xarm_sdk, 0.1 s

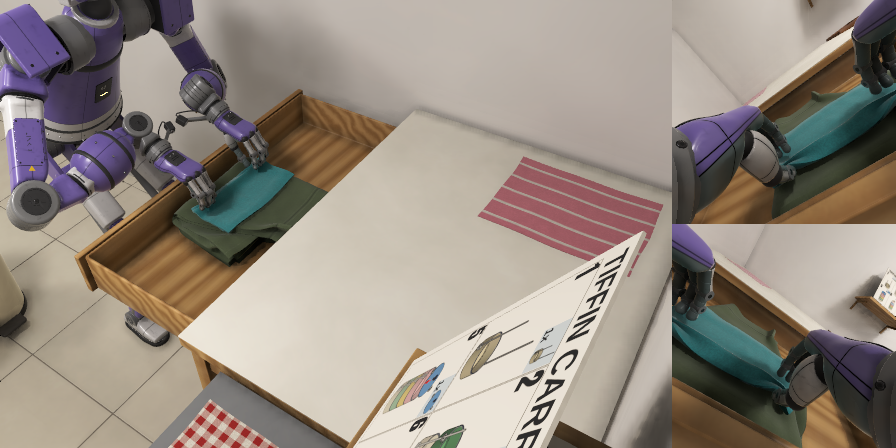R 422 -70 775, 35 0 -94, 94 0 35, 19, tips 15 30 124, 21 64 125, 4 64 125, -12 65 121. L 423 100 772, 35 0 -94, -94 0 -35, 20, tips 15 -29 124, 21 -64 125, 4 -64 125, -12 -65 122. Base. Camera 1344 -817 1744, -43 59 -68, 83 56 -3
right.set_servo_cartesian([422.5, -69.7, 774.5, 159.5, 0.0, 90.1])
right.set_gripper_position(171)
right.move_thumb(14.7, 29.9, 124.3)
right.move_index(21.2, 64.1, 125.3)
right.move_middle(4.0, 64.3, 125.3)
right.move_ring(-12.5, 64.6, 121.4)
left.set_servo_cartesian([423.1, 100.3, 772.1, -159.4, 0.0, -90.0])
left.set_gripper_position(177)
left.move_thumb(14.8, -29.3, 124.3)
left.move_index(20.9, -64.3, 125.3)
left.move_middle(3.9, -64.3, 125.4)
left.move_ring(-12.4, -64.6, 121.5)
base.move(0.0, 0.0, 0.0)

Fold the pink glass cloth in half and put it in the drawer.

right.set_servo_cartesian([427.5, -70.2, 788.2, 162.0, 0.0, 90.1])
right.set_gripper_position(221)
right.move_thumb(14.7, 26.8, 124.2)
right.move_index(21.2, 66.9, 125.3)
right.move_middle(4.0, 67.0, 125.2)
right.move_ring(-12.5, 67.6, 121.5)
left.set_servo_cartesian([427.4, 100.4, 787.1, -162.1, -0.1, -90.0])
left.set_gripper_position(216)
left.move_thumb(14.8, -27.0, 124.1)
left.move_index(20.8, -65.8, 125.2)
left.move_middle(3.9, -66.7, 125.4)
left.move_ring(-12.4, -67.1, 121.5)
base.move(0.2, 0.0, 0.0)
